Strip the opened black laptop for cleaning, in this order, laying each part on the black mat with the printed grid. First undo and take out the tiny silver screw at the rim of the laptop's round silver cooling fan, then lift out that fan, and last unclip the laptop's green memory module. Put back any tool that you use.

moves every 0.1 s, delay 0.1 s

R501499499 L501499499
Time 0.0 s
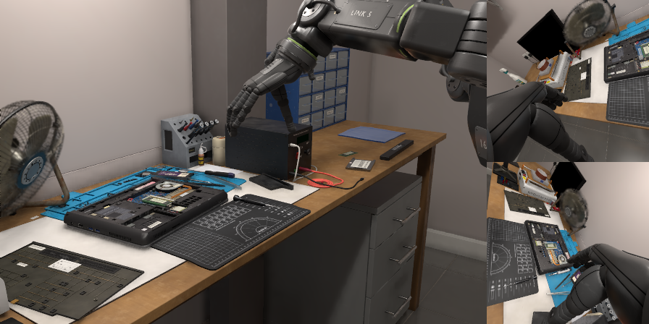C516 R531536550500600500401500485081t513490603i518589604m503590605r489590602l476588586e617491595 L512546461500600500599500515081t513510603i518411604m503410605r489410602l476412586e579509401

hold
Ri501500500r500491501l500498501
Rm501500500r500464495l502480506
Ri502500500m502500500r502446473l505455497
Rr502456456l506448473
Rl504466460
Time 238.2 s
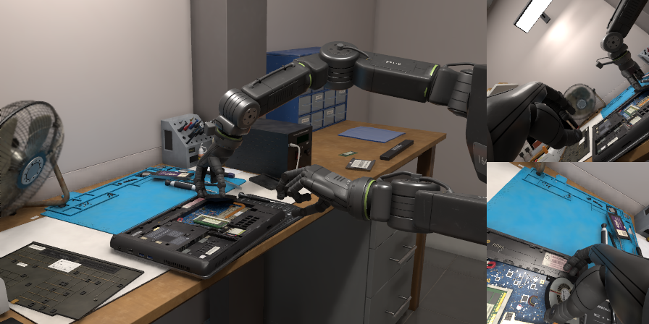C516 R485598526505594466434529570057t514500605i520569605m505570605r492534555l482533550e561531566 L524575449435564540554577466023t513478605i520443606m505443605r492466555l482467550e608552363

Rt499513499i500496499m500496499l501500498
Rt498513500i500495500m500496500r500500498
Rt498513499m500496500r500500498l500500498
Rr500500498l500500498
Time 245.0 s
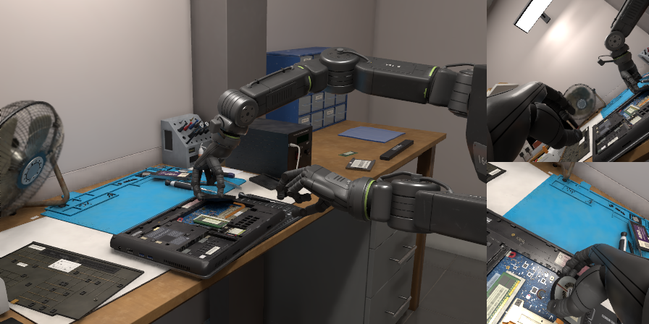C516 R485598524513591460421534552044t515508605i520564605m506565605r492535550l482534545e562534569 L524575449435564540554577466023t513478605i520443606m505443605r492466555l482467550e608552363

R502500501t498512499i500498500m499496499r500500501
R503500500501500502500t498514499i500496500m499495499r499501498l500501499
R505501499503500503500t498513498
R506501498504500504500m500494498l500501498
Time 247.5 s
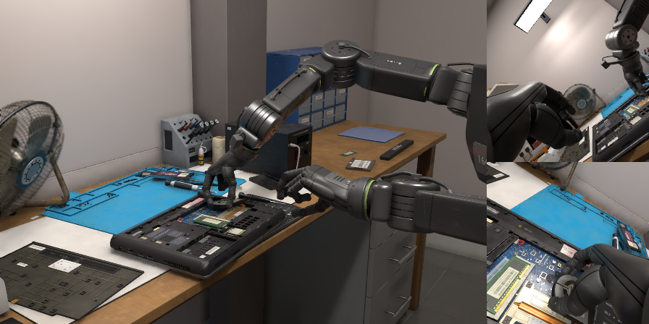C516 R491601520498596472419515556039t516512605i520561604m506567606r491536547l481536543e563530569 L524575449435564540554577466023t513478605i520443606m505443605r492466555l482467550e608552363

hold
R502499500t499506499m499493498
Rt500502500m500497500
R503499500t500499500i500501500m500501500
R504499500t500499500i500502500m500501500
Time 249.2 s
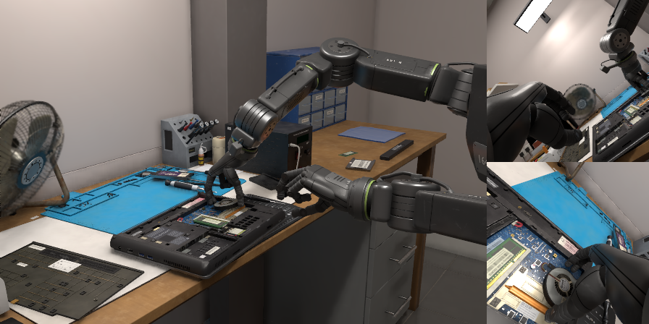C516 R494601522512599491417515554066t513500605i520579606m505578605r491534555l482533549e561529564 L524575449435564540555577466023t513478605i520443606m505443605r492466555l482467550e608552363

hold
Rm500501500
Rl500500501
hold
R501500501499500501500t500505500i500495500m500494501
R501501501498500501500t500510500i500490500m500489500
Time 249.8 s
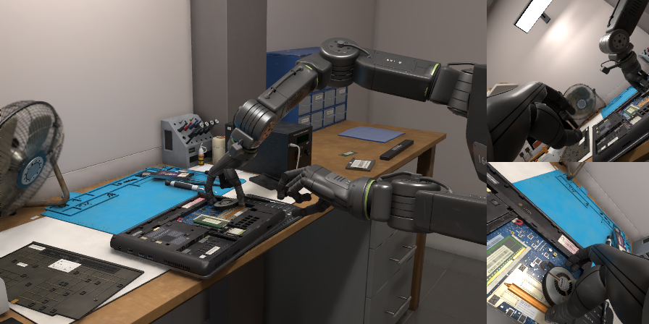C516 R494602522513599492417515554067t513500605i520579606m505579605r491534555l482533550e560529564 L524575449435564540554577466023t513478605i520443606m505443605r492466555l482467550e608552363

R502501501497500502500t500508500i500494500m500493500
R502501500496500502500i500499500m500498500
R503500500496500502500t500509500i500498500m500496500r500500498l500500498
R502501500t500514499i499495500m500493499
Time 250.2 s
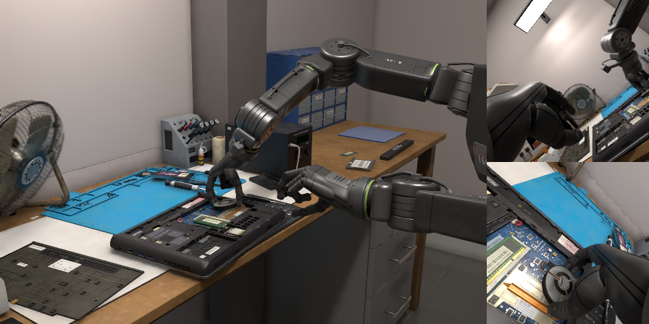C516 R494602523511599489417515553054t513506605i520573606m505573605r491534555l482533550e561529565 L524575449435564540554577466023t513478605i520443606m505443605r492466555l482467550e608552363

Rm500492499r500500497l501500498
Rt500514499i499493500m500490499l501500498
Ri500492499m500490499r500500498
Rr500500498l500500498
Rt501514498r500500498l500500498
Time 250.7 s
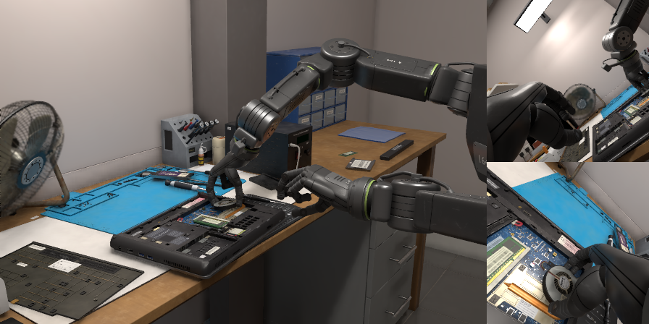C516 R494602523510599487416515553051t513508605i520572606m505572605r492534552l482533547e561529566 L524575449435564540554577466023t513478605i520443606m505443605r492466555l482467550e608552363

hold
Rt501515498i499494500r500500498l500500498
hold
R501500500
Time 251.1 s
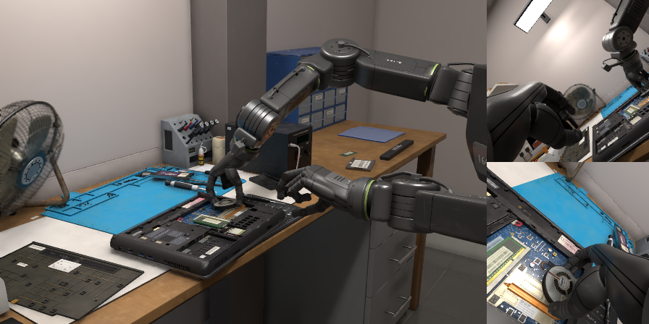C516 R494602523510599487416515553051t513508604i520571605m506572605r492533550l482533545e561529566 L524575449435564540554577466023t513478605i520443606m505443605r492466555l482467550e608552363

R501499500t500515499r500501498l500501499
R501498500
R501497499e500495497
R501496499e499495496
R500494499e499497497
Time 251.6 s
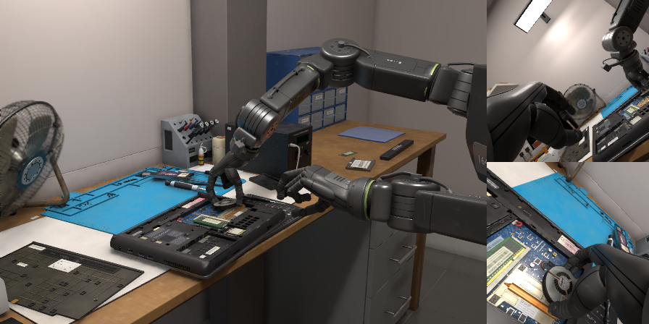C516 R494602523511599487417516553051t513508605i520571605m506572605r492534548l482534543e561529566 L524575449435564540555577466023t513478605i520443606m505443605r492466555l482467550e608552363

R500493500
R500494500
R501496500
hold
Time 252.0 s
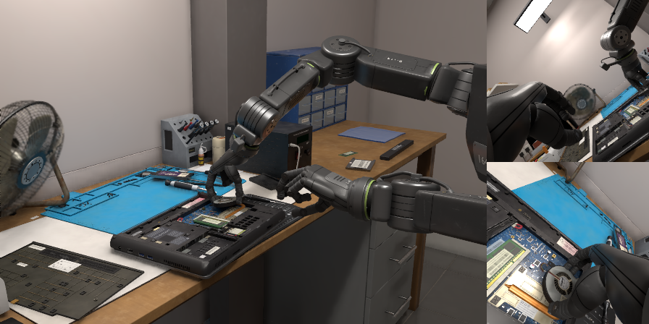C516 R494600522511599487417516553051t513507605i520571605m506572605r492534548l482534543e562528566 L524575449435564540554577466023t513478605i520443606m505443605r492466555l482467550e608552363

hold
hold
R504489501502500503500
R508481502505499506500
